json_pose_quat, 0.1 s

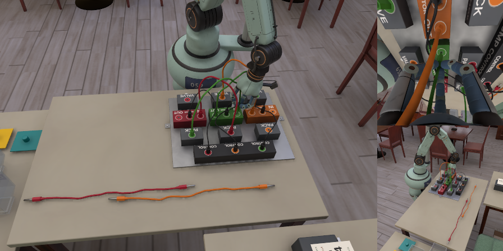R 289 151 112, -9 -17 -98, 90 -43 -1, 7, tips 0 -12 146, 9 5 146, -10 7 146. Base. Camera 1067 -35 884, -65 -1 -76, -3 100 1
{"arm": {"position": [0.289, 0.151, 0.112], "rotation": [0.049, 0.842, 0.531, -0.084], "gripper": 0.007, "thumb": [0.000, -0.012, 0.146], "index": [0.009, 0.005, 0.146], "middle": [-0.010, 0.007, 0.146]}, "base": [0.000, 0.000, 0.000]}

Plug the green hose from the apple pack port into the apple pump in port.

{"arm": {"position": [0.288, 0.148, 0.108], "rotation": [0.016, 0.845, 0.533, -0.029], "gripper": 0.018, "thumb": [0.000, -0.017, 0.147], "index": [0.015, 0.009, 0.147], "middle": [-0.015, 0.009, 0.146]}}
